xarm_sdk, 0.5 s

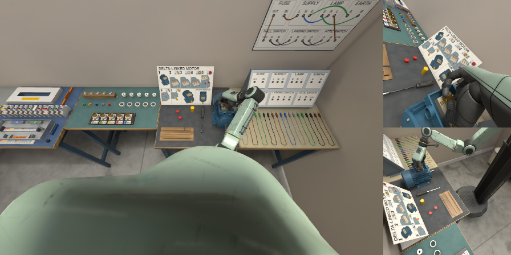R 691 -13 190, 4 4 -100, 63 77 6, 0, tips 12 46 128, 34 64 130, 8 53 86, -14 49 78. Base. Camera 91 21 914, 46 15 -88, 31 -95 0
arm.set_servo_cartesian([691.0, -13.2, 189.9, 176.8, 0.2, 140.7])
arm.set_gripper_position(0)
arm.move_thumb(12.3, 45.9, 128.0)
arm.move_index(34.3, 64.5, 130.4)
arm.move_middle(8.4, 53.2, 86.4)
arm.move_ring(-13.5, 48.9, 77.6)
base.move(0.0, 0.0, 0.0)

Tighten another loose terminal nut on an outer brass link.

arm.set_servo_cartesian([692.1, -13.7, 189.3, 176.8, 0.1, 140.7])
arm.move_thumb(18.4, 50.0, 127.4)
arm.move_index(29.3, 60.7, 128.6)
arm.move_middle(8.3, 53.2, 85.8)
arm.move_ring(-13.5, 48.8, 76.8)
